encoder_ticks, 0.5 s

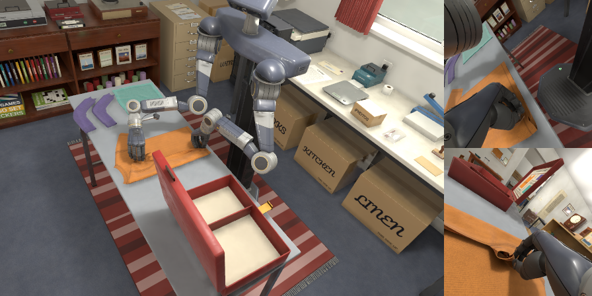R joints -39 35 66 68 25 -87 -94, 526 -30 28, 12 32 -94, 32 88 34, 0, tips 15 43 122, 21 57 125, 5 55 124, -12 53 121, -27 54 109. L joints 61 34 -125 119 34 -76 -17, 219 33 23, 0 26 -97, 0 97 26, 0, tips 11 -50 120, 21 -50 123, 4 -57 125, -12 -54 122, -28 -57 109. Torso joints 576. Base. Camera 932 960 1120, -49 -54 -68, -81 56 13
1606,2449,2798,2827,2335,1056,980,0,15,43,122,21,57,125,5,55,124,-12,53,121,-27,54,109,2737,2439,631,3401,2436,1185,1850,0,11,-50,120,21,-50,123,4,-57,125,-12,-54,122,-28,-57,109,576,0,0,2048

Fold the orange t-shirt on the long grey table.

1615,2444,2797,2837,2339,1041,977,24,15,27,124,21,68,125,4,67,125,-12,68,121,-28,69,109,2712,2418,649,3391,2425,1173,1856,20,15,-29,124,21,-66,125,4,-65,125,-13,-65,121,-28,-67,109,576,0,0,2048
